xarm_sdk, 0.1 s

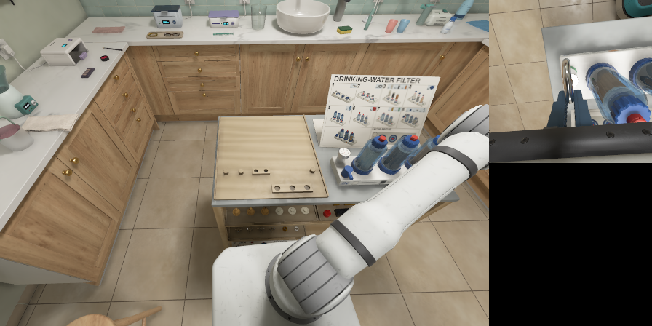R 392 -652 173, 1 1 -100, 8 100 1, 9. Base. Camera -2 142 703, 60 -6 -80, -10 -100 0
arm.set_servo_cartesian([391.8, -651.9, 173.1, 179.6, 0.3, 175.5])
arm.set_gripper_position(71)
base.move(0.0, 0.0, 0.0)

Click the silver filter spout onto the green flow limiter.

arm.set_servo_cartesian([391.9, -652.0, 160.9, 179.6, 0.3, 175.5])
arm.set_gripper_position(3)
